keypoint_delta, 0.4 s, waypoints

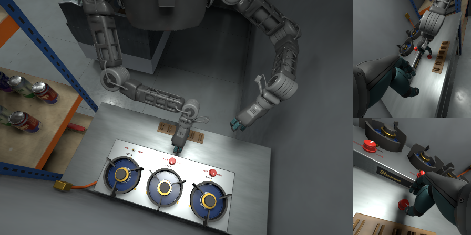R 58 851 236, 1 100 -1, -43 0 -90, 44, tips 15 18 124, 24 76 125, 7 77 125, -10 40 66. L 298 682 285, 8 100 -2, 81 -5 59, 36, tips 15 -22 124, 24 -72 126, 7 -72 126, -10 -40 66. Base. Camera 917, 4 91 41, 100 -4 0

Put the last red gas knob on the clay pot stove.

R499521500501499500501499500t500500500i500500500m500500500r500500500 L500500500497499497504499503t500501500i500500500m500500500r500500500 B500500500
